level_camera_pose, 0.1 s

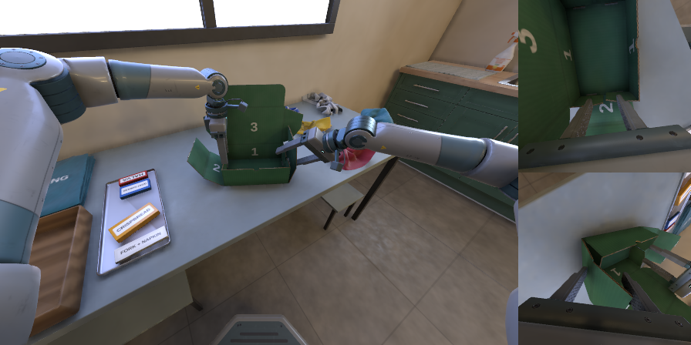R 108 406 521, -62 65 44, -74 -67 -5, 83. L -135 412 540, -1 100 1, 10 1 -99, 57. Base. Head 0 43. Camera 502, 0 68 73, 100 0 0
R527601380438565544426433495083 L466603385499600501510501401057 B500500500 E500500

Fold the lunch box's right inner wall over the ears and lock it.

R522607380455578544412453494074 L466606385499600500510500401058
